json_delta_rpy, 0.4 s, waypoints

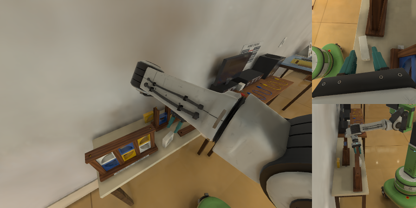R 587 -248 120, 15 64 -75, 97 -23 0, 42. Base. Head -60 41. Camera 485 122 638, 38 -65 -66, -86 -50 0

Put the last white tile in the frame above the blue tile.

{"arm": {"position": {"x": 8.4, "y": 36.3, "z": -42.7}, "rotation": {"roll": -0.1, "pitch": 0.1, "yaw": 0.0}}, "base": {"forward": 0.0, "left": 0.2, "turn_left": 0.0}, "head": {"pan": 0.1, "tilt": 0.0}}
